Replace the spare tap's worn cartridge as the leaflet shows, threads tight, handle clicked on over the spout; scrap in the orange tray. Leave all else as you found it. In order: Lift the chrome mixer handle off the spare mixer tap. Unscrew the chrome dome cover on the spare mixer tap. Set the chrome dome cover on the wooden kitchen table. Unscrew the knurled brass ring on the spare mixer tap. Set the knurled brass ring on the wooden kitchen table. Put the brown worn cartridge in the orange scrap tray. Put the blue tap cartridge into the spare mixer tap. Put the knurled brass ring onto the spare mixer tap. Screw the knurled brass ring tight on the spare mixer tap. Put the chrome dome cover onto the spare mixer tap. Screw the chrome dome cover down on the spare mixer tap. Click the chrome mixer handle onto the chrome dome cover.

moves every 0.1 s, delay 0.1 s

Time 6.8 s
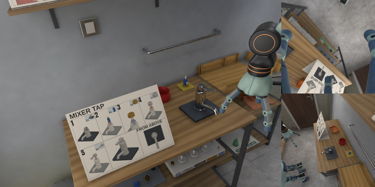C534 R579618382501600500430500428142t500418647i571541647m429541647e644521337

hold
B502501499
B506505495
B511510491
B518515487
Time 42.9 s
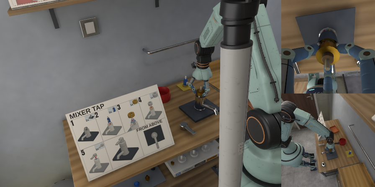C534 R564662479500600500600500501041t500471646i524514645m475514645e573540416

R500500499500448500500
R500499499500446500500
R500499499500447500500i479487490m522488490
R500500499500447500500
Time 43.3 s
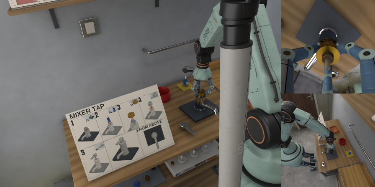C534 R564662479500600500569500573041t500471645i524514645m475514645e573540416

R500500499500447500500
R500499499500447500500
R501499500500447500500
R501500500501448500500
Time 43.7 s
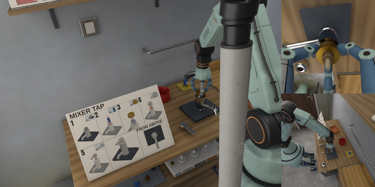C534 R564662479500600500495500600041t500471645i524514646m476515645e573540416

R500500499501447500500
R500499500500447499500
R500500500500447499500
R501500500500447500500
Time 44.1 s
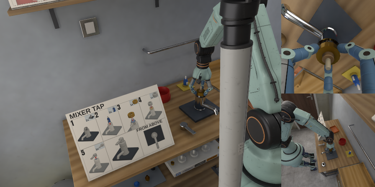C534 R564662479500600500425500566040t500472645i524514646m475515646e573539416

R501499500500447500500
R500500500500446500500
R500500500500447499500
R500499500500447499500
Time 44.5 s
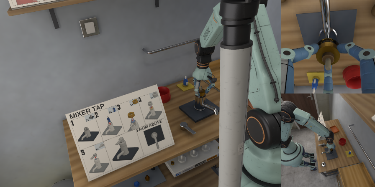C534 R564662479500600500400500492041t500472645i524514646m475515646e573540416

R500500500500447500500
R501500500500447500500
R500499500501446500500
R500500500501447500500
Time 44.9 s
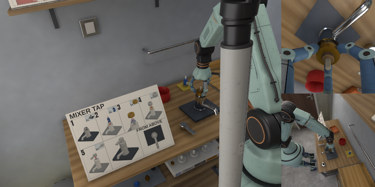C534 R564662479500600500437500423041t500471645i524514646m475514646e573539416

R500500500500447500500
R500499500500451499500
R500500500500470499500
R500500500500489500500
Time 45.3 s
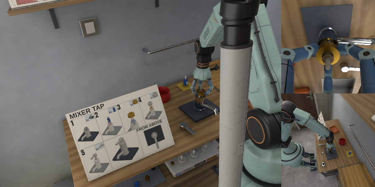C534 R564662479500600500498500400040t500471645i524514646m475514646e573540416

hold
hold
R500500500500501500500t500512496i484489493m517490493
R500500500500502500500t500504499i494496498m506496498
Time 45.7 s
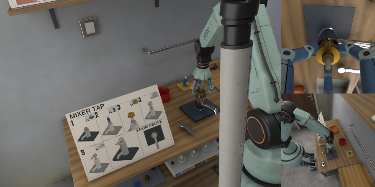C534 R564662479500600500499500400041t500471645i524514646m475514646e573540416

R500500500500503500500t500499500i501501500m499500500
R500500500501506500500t500497500i502502500m497502500
R500500500500524500500t500497500i503502500m497502500
R500500500500543500500
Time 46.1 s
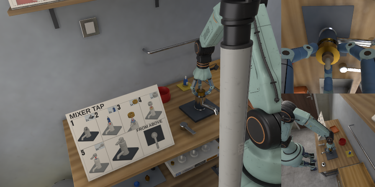C534 R564662479500600500481500402047t500468646i526515646m473516646e573539416

R500500500500551500500i501501500
R500500500500553500500t500499500i502502500m498501500
R500500500500553500500t500498500i503502500
R500500500500554500500
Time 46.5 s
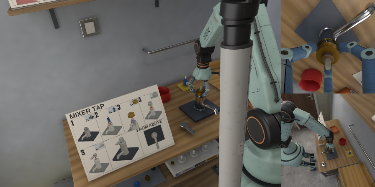C534 R564662479500600500417500444051t500467646i529517646m471517646e573539416

R500500500500553501500t500498501m499500501
R500500500500553501500i501500501
R500500500500553500500
R500500501500552500500
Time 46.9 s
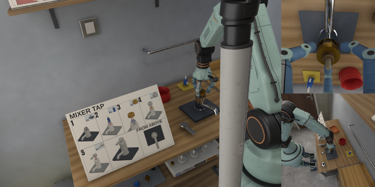C534 R564662479500600500402500522055t500465647i531518647m470517647e573539416

R500500501500552501500
R500500500499553501500
R500500500499552500500
R500500500500553500500
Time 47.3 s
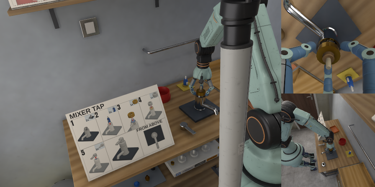C534 R564662479500600500448500585055t500465647i531518647m470517647e573540416

R500500499500553500500
R500500500500553500500
R500500500500552500500
R500500500500553501500
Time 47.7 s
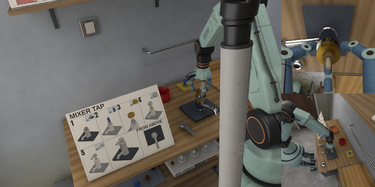C534 R564662479500600500525500597055t500465647i531518647m470517647e573539416

R500500500500553501500
R500500500500553500500t500506500i495497500m505497500
R500500500500553500500
R500500500500550500500t500506500i495497500m505497500
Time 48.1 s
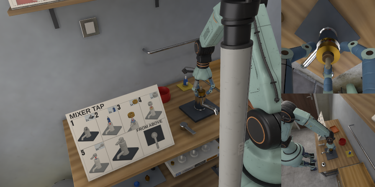C534 R564662479500600500587500549047t500469647i528516647m473516647e573539416

R500500500500532500500t500505500i495497500m505497500
R500500500500513500500t500506498i493496497m507496497
R500500500500504500500t500513495i484491493m516491493
R500500500500502500500t500519492i476488488m523486488
